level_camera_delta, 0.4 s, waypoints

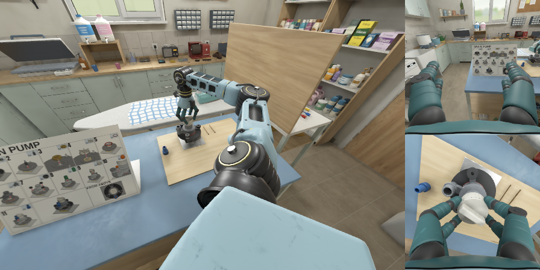R -77 420 590, 0 100 0, 68 0 73, 35, tips 19 -25 130, 19 26 131, -19 27 131, -19 -26 130. L -439 222 -281, -44 7 89, 90 6 44, 112, tips 19 66 131, 19 -66 131, -19 -66 131, -19 66 131. Base. Head -65 42. Camera 1423, 0 67 74, 100 0 0

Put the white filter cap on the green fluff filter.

R500501499500622500485t499508498i501485496m501485496r501514496 L500500500500500500500 B500500500
